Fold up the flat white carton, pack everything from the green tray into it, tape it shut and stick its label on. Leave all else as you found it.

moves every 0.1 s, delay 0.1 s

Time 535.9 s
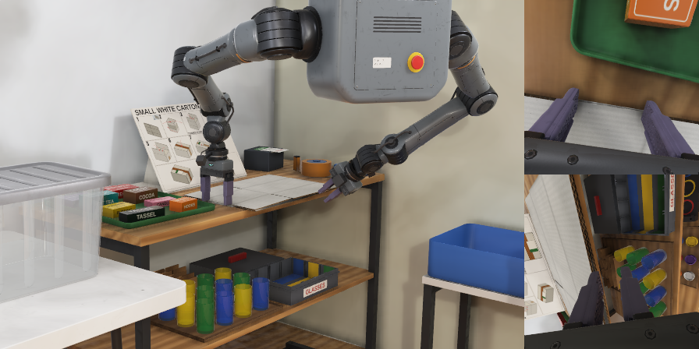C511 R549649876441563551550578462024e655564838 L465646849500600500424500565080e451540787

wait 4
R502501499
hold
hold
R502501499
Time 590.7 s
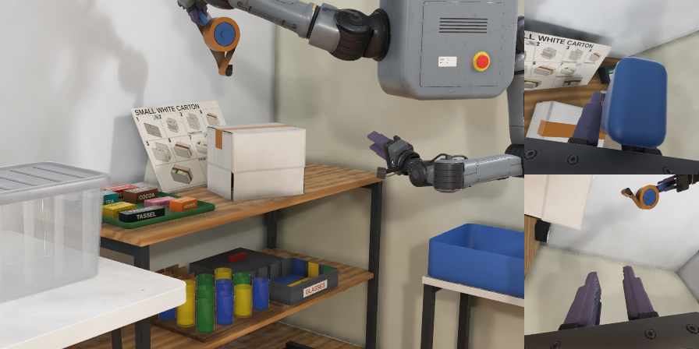C511 R577592818447470579474417451030e679601794 L450508893512563577571440538026e472489775

L500498501
hold
hold
hold
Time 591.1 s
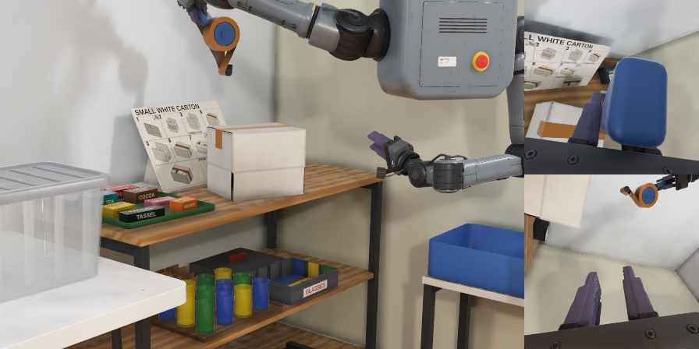C511 R577592818447470579474417451030e679601794 L450508893512563577571440538026e472489775

L500499500
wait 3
B502498501
B507492502
B515483505
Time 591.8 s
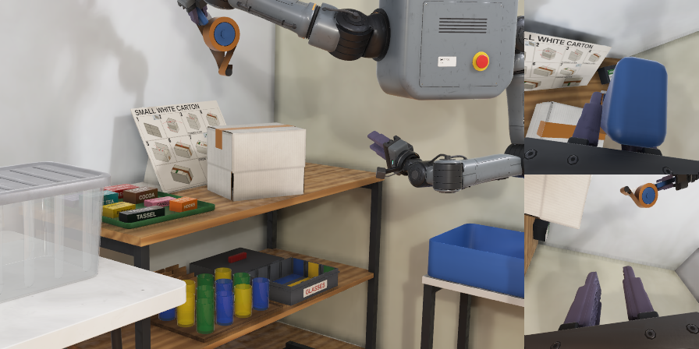C511 R577592819447470579474417451030e680601795 L450508893512563577571440538026e473489776

R501500502500500500500 B524473508
B532465510
B537460512
R500499502 B540457513
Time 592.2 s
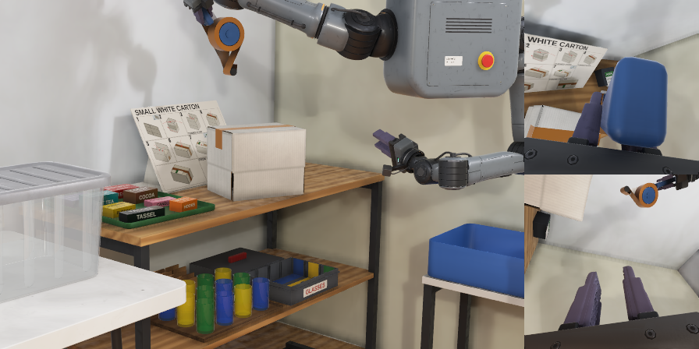C511 R585592833445470578475417450030e689601814 L455508904510563577570440540026e482489789

B541455514
R500500501 B541455514
B539457513
B534462511
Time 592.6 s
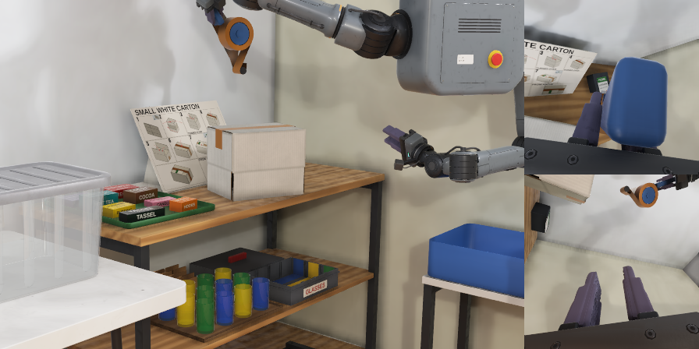C511 R595592856442470575477417449030e700601841 L463508921507563577568440543026e495489807

B528469509
B521477507
B513486505
hold
